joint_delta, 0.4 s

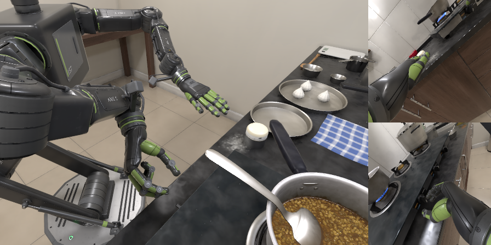R joints 115 59 -138 137 45 -115 -132, 392 -413 74, 78 -42 -46, -55 -82 -19, 31, tips 17 25 124, 24 73 125, 7 69 125, -10 41 59, -22 39 54. L joints 88 21 -108 100 21 -29 72, 516 -98 7, 30 -30 -91, -54 73 -42, 28, tips 55 -104 75, 27 -141 101, 5 -153 102, -17 -145 97, -39 -121 88. Torso joints 341. Camera 394 -712 458, 8 79 -61, 100 -9 1

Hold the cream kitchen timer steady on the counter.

R538443515520571501516501t499499500i500498500m500501500r500499505l500500504 L499498500499499499500501t500500500i500497496r500501500l499497497
